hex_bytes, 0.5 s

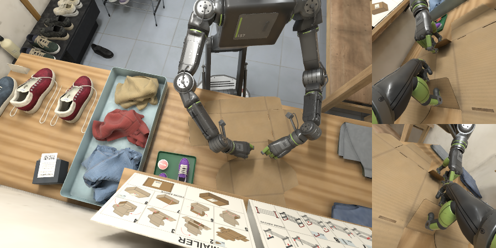R 257 1033 237, 15 99 -1, 99 -15 -2, 28, tips 18 17 107, 16 76 107, 6 44 74, -10 41 66, -21 39 60. L 399 1034 237, -11 99 -5, 89 12 45, 27, tips 17 -18 106, 16 -76 107, 6 -44 74, -10 -40 66, -22 -39 60. Base. Camera 1078, -1 94 34, 100 1 0

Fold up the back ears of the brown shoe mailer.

8298609A57F3820722B4C7F380580080080080080080080080080080080080080083D7B499A8107F97E0B7B80080080080080080080080780C800800800800800800800800800
